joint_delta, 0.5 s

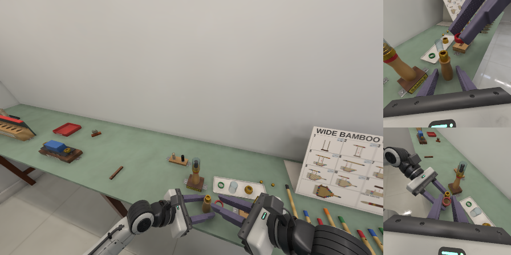R joints 7 39 -35 143 -141 66 2, 353 -26 133, 42 66 -62, 85 -53 0, 28. L joints -12 22 -27 123 37 -49 153, 379 9 24, 48 -68 -55, -82 -57 0, 56. Torso joints 390. Base. Camera 155 19 573, 78 18 -60, 22 -97 0

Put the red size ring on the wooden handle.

R500501500499502498498497 L501500500502495494502468 B500500500
